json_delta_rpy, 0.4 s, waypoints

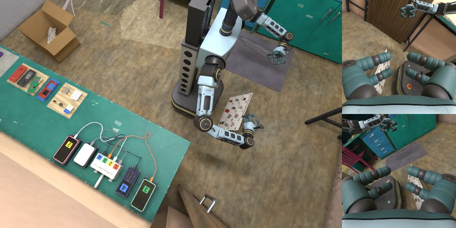R 443 -228 648, 3 96 -29, 87 -16 -46, 26, tips 19 -21 109, 19 21 109, -19 20 109, -19 -21 109. L 450 229 649, -2 -96 -28, -88 -12 46, 26, tips 19 21 109, 19 -21 109, -19 -21 109, -19 20 109. Base. Camera 117 -798 1774, -15 29 -95, 90 44 -1

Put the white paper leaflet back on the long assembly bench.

{"right": {"position": {"x": -0.7, "y": 0.3, "z": -103.4}, "thumb": {"thumb_x": 0.0, "thumb_y": -0.5, "thumb_z": 0.3}, "index": {"index_x": 0.0, "index_y": -0.2, "index_z": 0.3}, "middle": {"middle_x": 0.0, "middle_y": 0.0, "middle_z": -0.4}, "ring": {"ring_x": 0.0, "ring_y": 0.5, "ring_z": -0.5}}, "left": {"position": {"x": -0.4, "y": 0.4, "z": -103.1}, "thumb": {"thumb_x": 0.0, "thumb_y": 0.0, "thumb_z": -0.1}, "index": {"index_x": 0.0, "index_y": 0.3, "index_z": -0.1}, "middle": {"middle_x": 0.0, "middle_y": -0.3, "middle_z": -0.3}, "ring": {"ring_x": 0.0, "ring_y": 0.1, "ring_z": -0.3}}, "base": {"forward": 0.0, "left": 0.1, "turn_left": 0.0}}
